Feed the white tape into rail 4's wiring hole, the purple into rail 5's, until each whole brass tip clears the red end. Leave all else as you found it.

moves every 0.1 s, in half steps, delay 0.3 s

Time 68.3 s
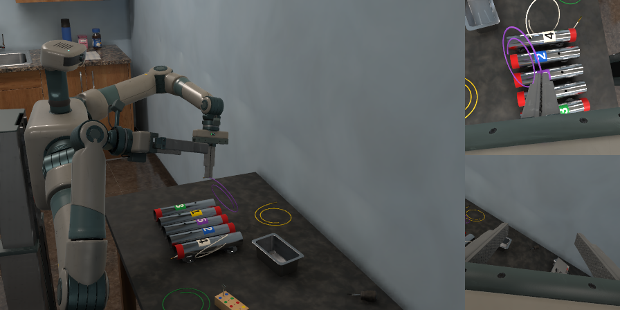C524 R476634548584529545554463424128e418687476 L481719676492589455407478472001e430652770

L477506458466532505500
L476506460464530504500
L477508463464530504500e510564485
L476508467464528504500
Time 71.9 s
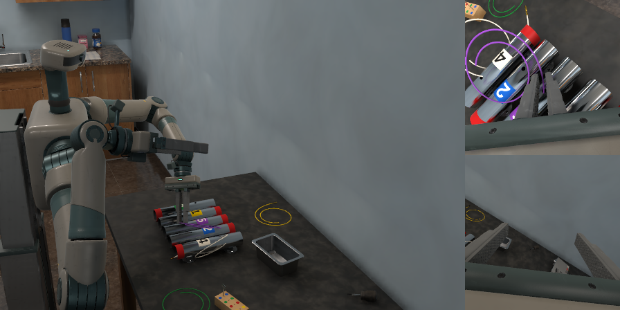C524 R476634548584529545554463424128e418687476 L459758661503579439405521523022e419685776

hold
L496480512503498504500
L496464516505492507497
L502460505510482515500
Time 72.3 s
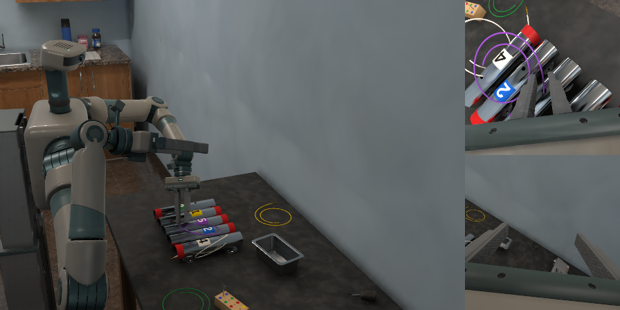C524 R476634548584529545554463424128e418687476 L459758661503579439405521523022e419685776

L502474488515474519500
L506486471517470523500
L506490467519466524500
L505490464520466522500e567474445
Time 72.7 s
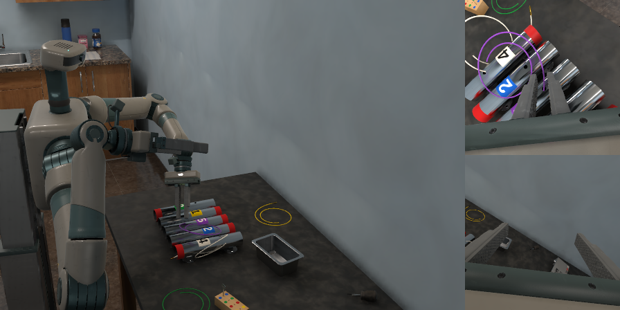C524 R476634548584529545554463424128e418687476 L459752661502582443402513515019e422681775

L504490466520464522500
L504490466519464519500
L506490467519464519500
L504488466520464517500
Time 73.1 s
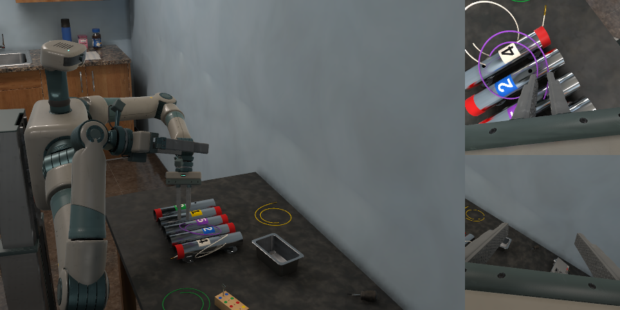C524 R477634548584529545554463424128e418687476 L460751655501589454400498494019e433677766

L504488466520462517500
L504490466519462515500
L504490466519462515500
L506490467520462513500
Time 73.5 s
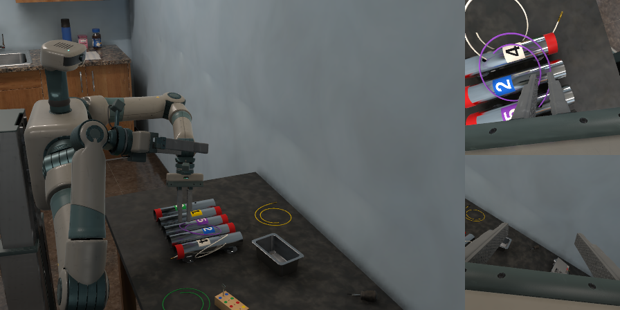C524 R476634548584529545554463424128e418687476 L461749649499594465405489471019e444674754

L506488467520460513500
L504488466521460511500
L504488466520460508500
L504488466521462507500e537472418
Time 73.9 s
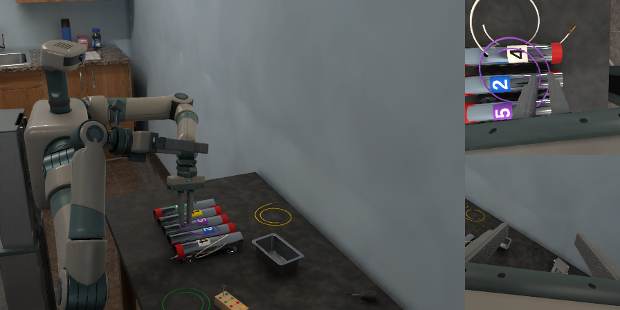C524 R476634548584529545554463424128e418687476 L463748643498597477416486448019e452670742

L503490468520464506500e531474424
L502492479513474505500e521480443
hold
L498496499
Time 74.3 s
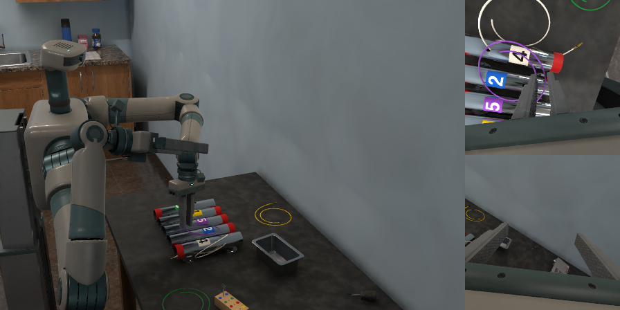C524 R476634548584529545554463424128e418687476 L464746636497599489432490428019e459666728

hold
hold
L501522498498498499500
L502542496496494498500
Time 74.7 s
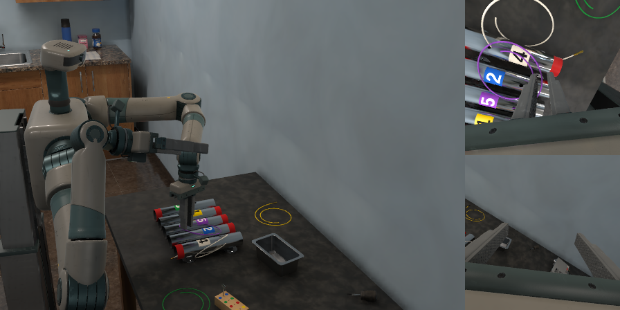C524 R476634548584529545554463424128e418687476 L464746635496600491436491423019e460664724

L501540498
hold
L499504502
hold
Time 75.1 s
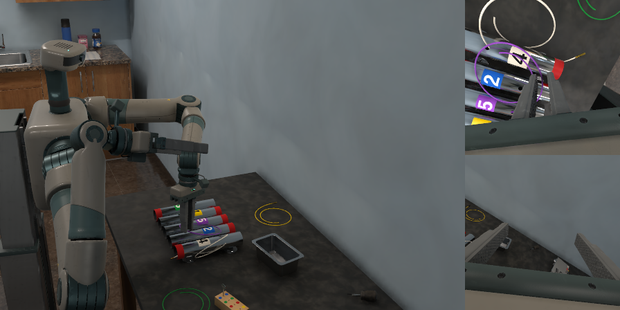C524 R476634548584529545554463424128e418687476 L465751634497599490438490422019e460668725

L497500501501500498481
hold
hold
hold
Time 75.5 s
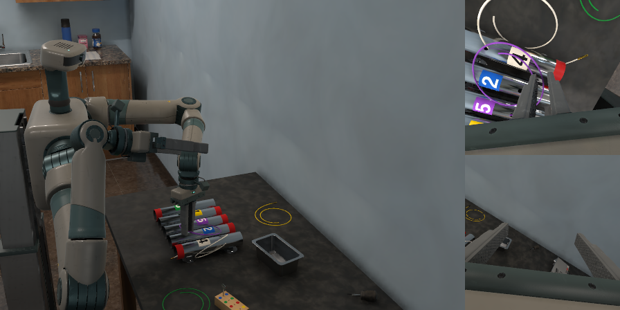C524 R476634548584529545554463424128e418687476 L465752634497599490438490422010e460669724

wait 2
L493500521496514491500
L488504541494526481500
L485508555492534476500
L485508555490536472500
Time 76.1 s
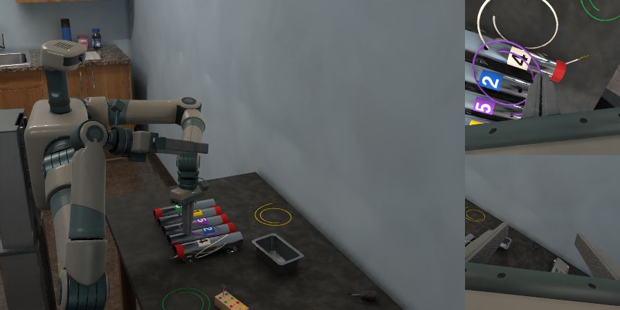C524 R476634548584529545554463424128e418687476 L465752634498599490438491422001e459669725

L486512553489538474500
L487512550486538475500
L489514546486538475500
L490512545485538476500
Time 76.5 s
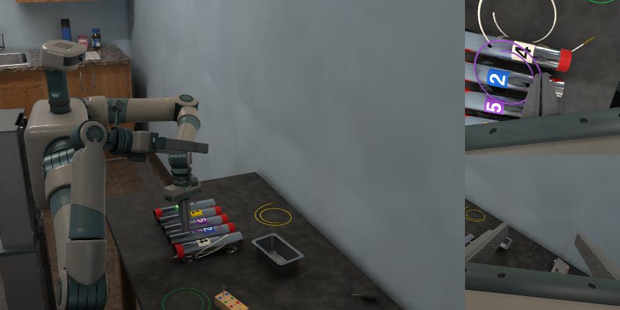C524 R476634548584529545554463424128e418687476 L463753643510598484422498437001e453670739

L490512540484538478500
L490512536486538479500e443510574
L492514532485540481500e444502568
L493512530487540482500
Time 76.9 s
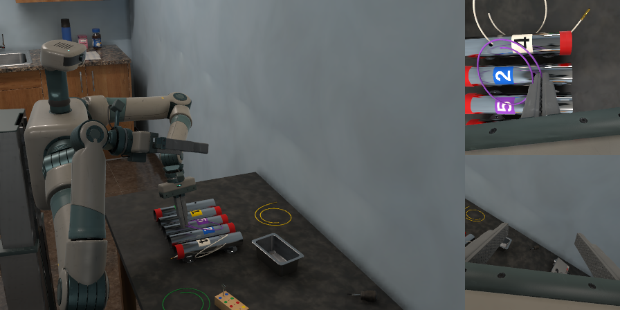C524 R476634548584529545554463424128e418687476 L461756651520594472410506457001e444673755

L495508522490528488500
L496502512497514494523
hold
L498498499500500500500
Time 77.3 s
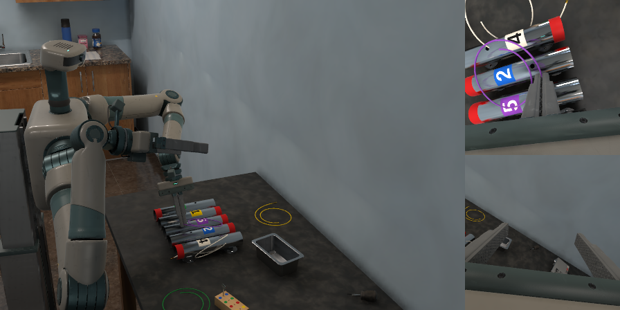C524 R476634548584529545554463424128e418687476 L460758657522589459403514479001e434673766

hold
hold
hold
L495478509501496503500
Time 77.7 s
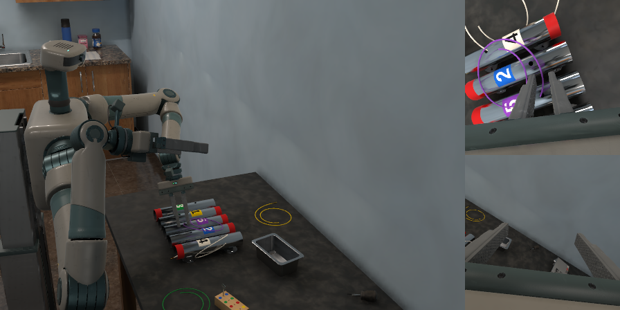C524 R476634548584529545554463424128e418687476 L460759658522588458403515482024e434673766

L495460513501490507496
L502458505499480515500
L507472495498472521500
L513484484499466527500
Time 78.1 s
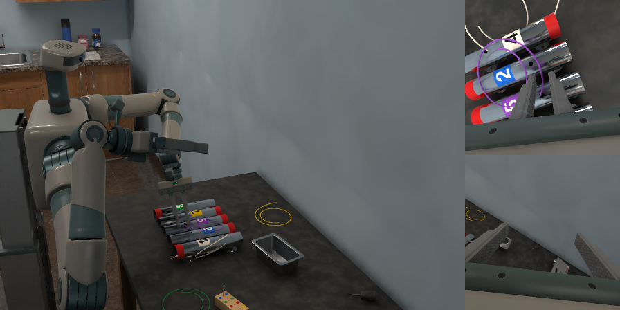C524 R476634548584529545554463424128e418687476 L460757658521588458403514481023e433671767

L517488480499464527500
L517490477501462528500
L516490479502462526500
L516490479503462524500
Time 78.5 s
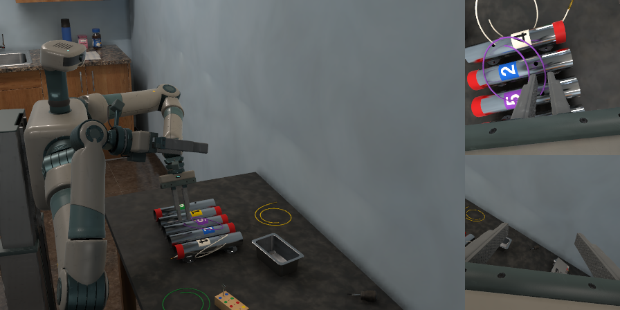C524 R476634548584529545554463424128e418687476 L462752657516591461407501464020e437668763

L517490480503462524500
L517490480503462524500e530490459
L517490480503462524500e528486463
L517488480504462522500
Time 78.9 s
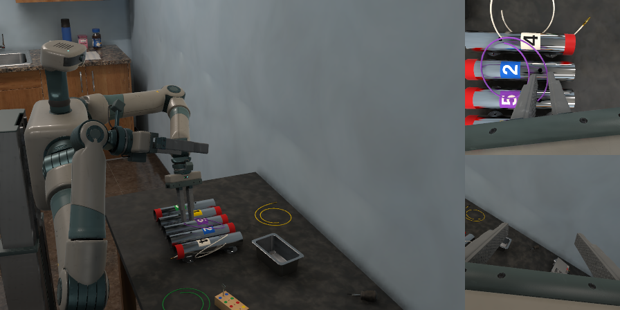C524 R476634548584529545554463424128e418687476 L465750653510593465419488443020e443667756

L516490479506462523500
L516488479507462522500
L516490479507462522500
L517490480508460520500
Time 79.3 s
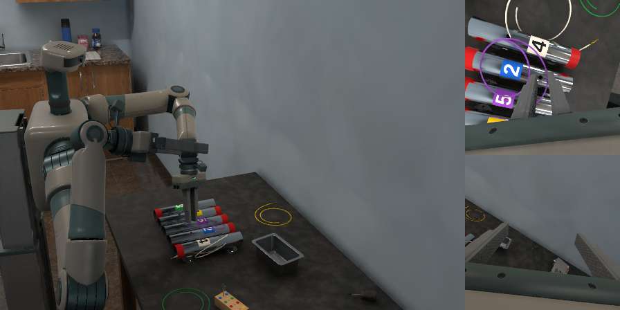C524 R476634548584529545554463424128e418687475 L469749649504595469437478425020e448665749

L517490480508460520500
L517490480509460521500
L515490481508464520500
L511492488507474513500
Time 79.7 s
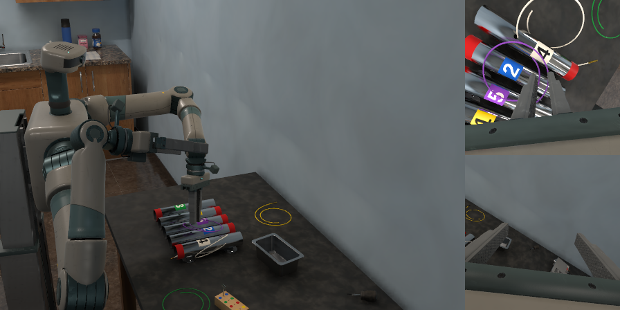C524 R476634548584529545554463424128e418687475 L472747645498596474460475412020e452664742

hold
hold
L497498501
hold
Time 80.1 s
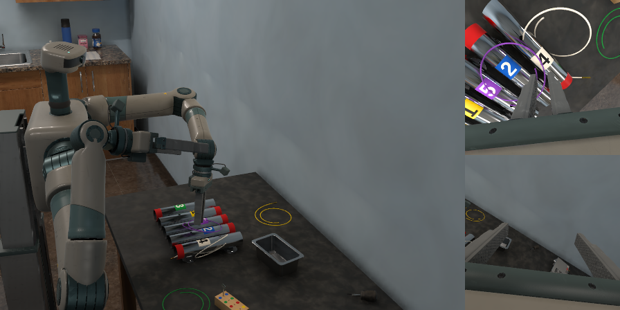C524 R476634548584529545554463424128e418687475 L475746642492597478481476405020e455663737

L498502499
L497518494501504503500
L496538486502508505500
L494546486500508504500
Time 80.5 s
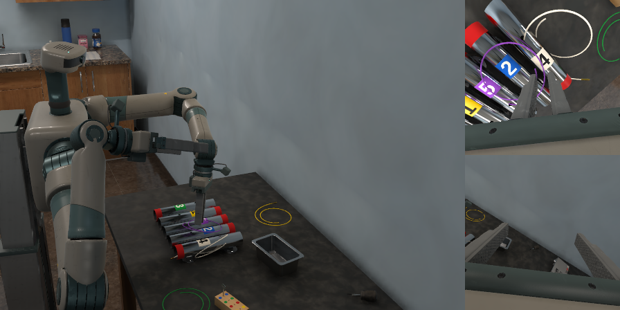C524 R476634548584529545554463424128e418687475 L475746642492597478482477404020e455663736

L492544489
L494526495
hold
L497500501
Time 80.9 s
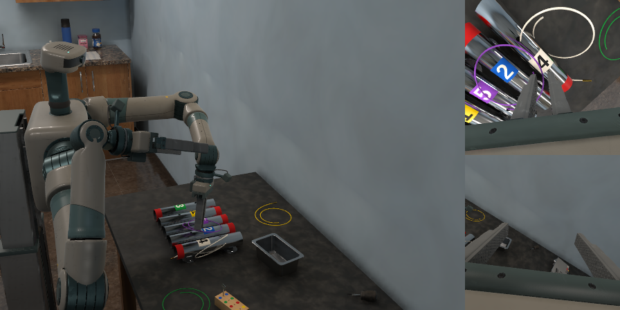C524 R476634548584529545554463424128e418687475 L475752640489597479479477405020e456668733

hold
L497498501500500500480
hold
hold
